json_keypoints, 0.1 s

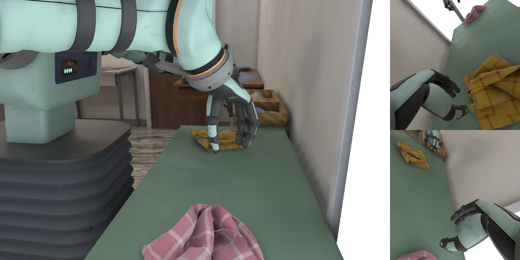R 474 -226 142, -1 0 -100, 70 71 -1, 39, tips 13 14 105, 18 65 105, 4 65 105. L 472 225 74, 0 0 -100, -57 82 0, 27, tips 13 -20 104, 18 -59 105, 3 -59 105. Base. Camera 489 -668 297, -15 95 -29, 99 15 -1
{"right": {"points": [474.8, -225.2, 262.3, 453.5, -246.4, 142.5, 494.5, -204.6, 142.1], "thumb": [12.5, 13.7, 104.6], "index": [17.8, 64.9, 105.5], "middle": [3.6, 64.8, 105.2]}, "left": {"points": [471.7, 225.3, 194.2, 458.4, 244.6, 74.1, 485.3, 205.8, 74.2], "thumb": [12.5, -19.6, 104.2], "index": [17.9, -59.2, 104.9], "middle": [3.2, -59.5, 105.0]}, "base": [0.0, 0.0, 0.000]}

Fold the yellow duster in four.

{"right": {"thumb": [12.3, 13.1, 104.6], "index": [17.8, 64.7, 105.5], "middle": [3.6, 65.6, 105.2]}, "left": {"points": [473.9, 218.3, 196.6, 457.6, 235.9, 76.5, 490.4, 200.3, 76.6], "thumb": [12.6, -18.7, 104.2], "index": [17.9, -59.4, 104.9], "middle": [3.2, -59.7, 105.0]}, "base": [0.0, -0.1, 0.000]}
